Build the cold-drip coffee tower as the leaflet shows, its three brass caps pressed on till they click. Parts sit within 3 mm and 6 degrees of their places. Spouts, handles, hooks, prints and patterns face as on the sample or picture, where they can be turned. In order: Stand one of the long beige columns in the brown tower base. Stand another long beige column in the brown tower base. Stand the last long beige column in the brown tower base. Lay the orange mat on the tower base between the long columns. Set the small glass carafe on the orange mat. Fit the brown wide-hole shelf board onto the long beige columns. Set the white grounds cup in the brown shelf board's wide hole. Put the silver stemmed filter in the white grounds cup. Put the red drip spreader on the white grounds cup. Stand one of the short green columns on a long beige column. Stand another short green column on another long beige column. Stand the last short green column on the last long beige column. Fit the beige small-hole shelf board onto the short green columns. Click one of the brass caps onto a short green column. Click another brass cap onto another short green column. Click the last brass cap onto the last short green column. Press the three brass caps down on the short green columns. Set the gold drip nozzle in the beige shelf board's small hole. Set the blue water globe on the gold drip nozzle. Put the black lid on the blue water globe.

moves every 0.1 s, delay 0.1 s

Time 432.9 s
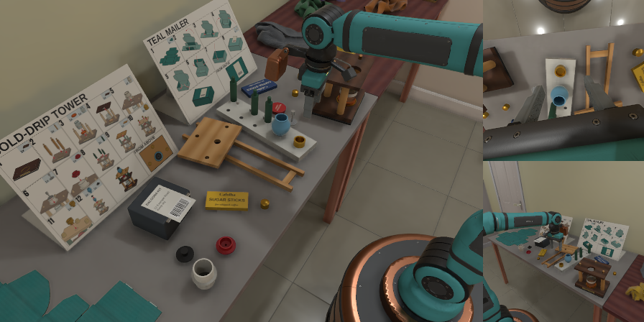C545 R544660452501600500455500411066

R459510437
R459510437
R459511437
R459511437
R459511437
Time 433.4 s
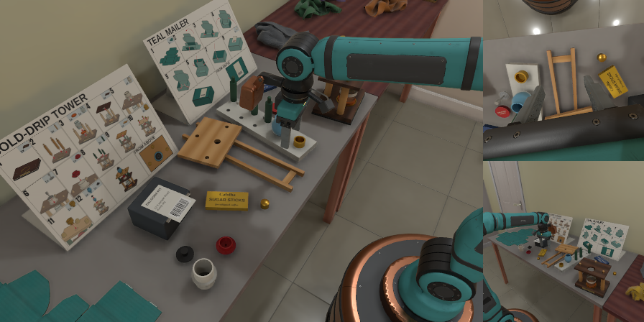C545 R527665428501600500455500411066

R459511437
R459511438
R459512438
R459513438
R459513437
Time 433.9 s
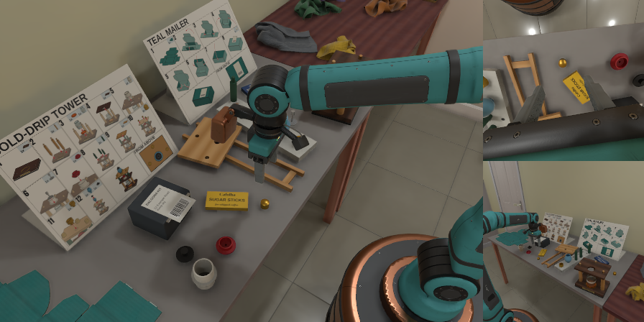C545 R510669403501600500455500411066

R459513437
R459513438
R459514438
R460514438
R460515438
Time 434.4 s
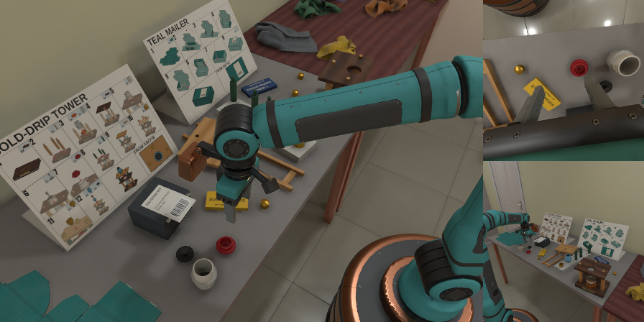C545 R495674381500600500455500411066

R460515440
R463516444
R467516450
R476515462
R484512475
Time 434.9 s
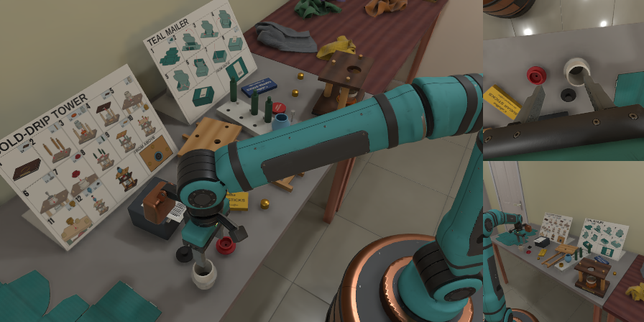C545 R479682357501600500455500411066

R492507487
R497503494
hold
hold
hold
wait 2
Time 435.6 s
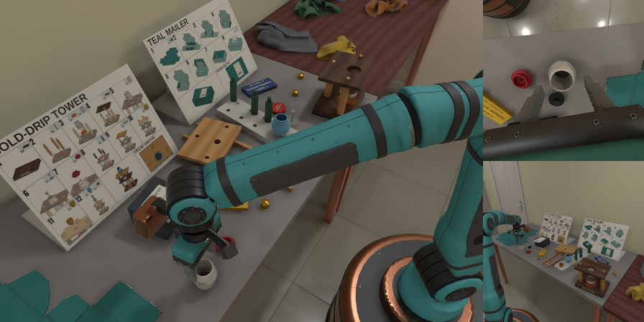C545 R476684354500600499455500411066

R501499501
R502499502
hold
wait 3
R502503501
R502508501
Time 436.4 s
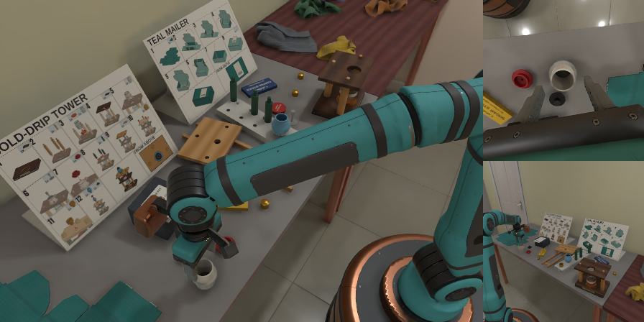C545 R477684354500600499455500411066

R502515501501500500500
R502520501
R501521501
R501519501
R501515500
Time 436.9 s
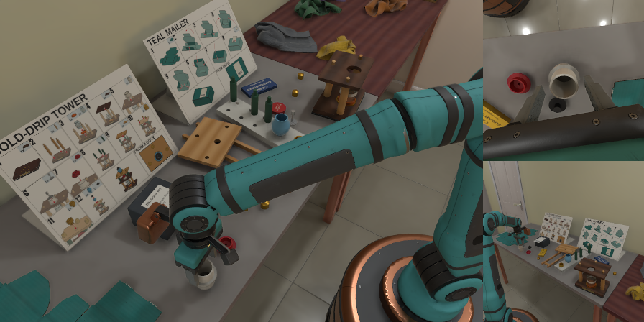C545 R477691355500600500455500411066

R501510500
hold
R501501500
hold
R501499500500500500495
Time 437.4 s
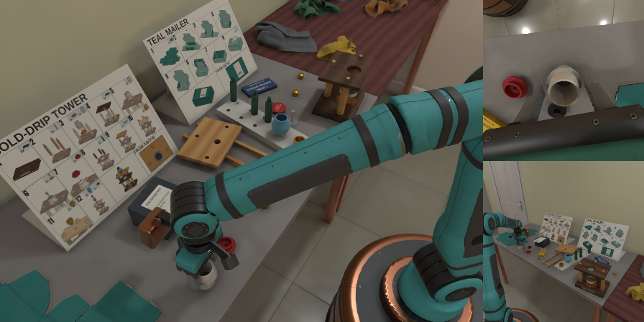C545 R477695355500600500455500411066

hold
R501498500500500500495
R501498500500500500495
R501498500500500500495
R501499500500500501495
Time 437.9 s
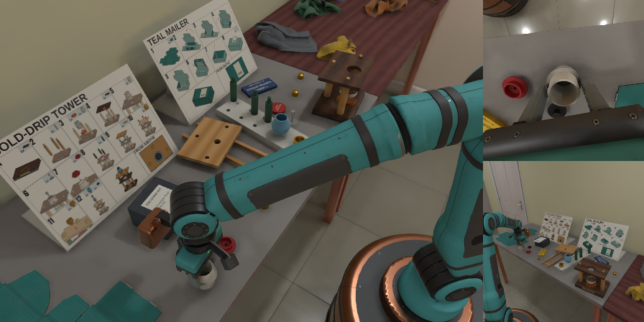C545 R477695355501600500455501411053

R501499500500500501495
R502499500500500500495
R501498501500500500495
R501498501500500500495
hold
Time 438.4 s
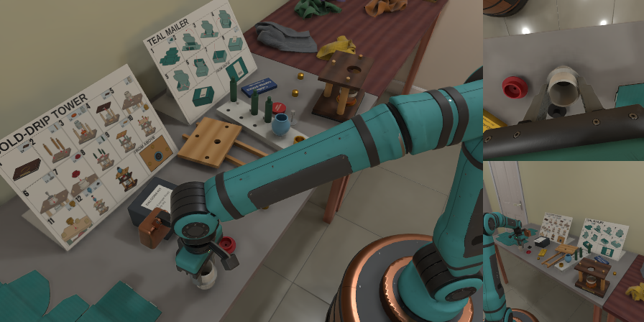C545 R477695355500600500455500411045

R501499500500500500495
R502496500
R502490501500500500504
R506482507
R512474517500501500500
R521469529
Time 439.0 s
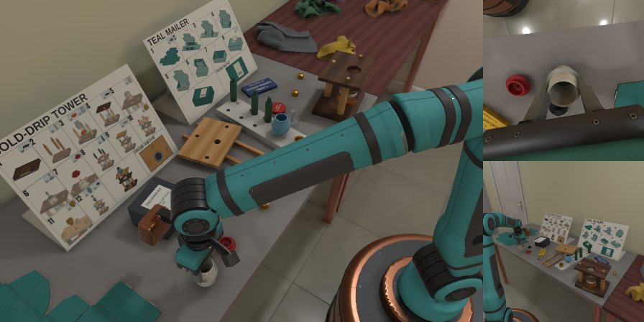C545 R478692356500600500455501411045

R529467541500502500500
R535468550500503500500
R538470555500504500500
R540473557500505500500
R541475559500506500500
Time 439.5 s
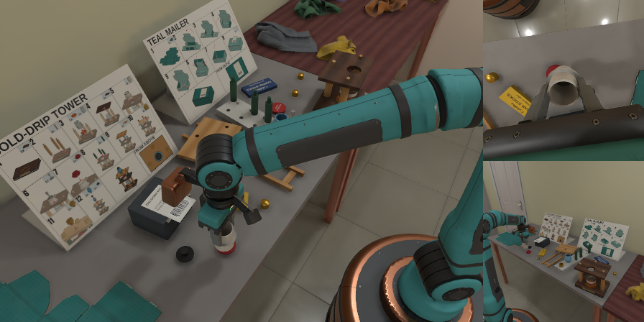C545 R490680373500600500451500413045

R541476559501506500500
R542477560501506500500
R541477559501506500500
R542478560501506500500
R542479560501506500500
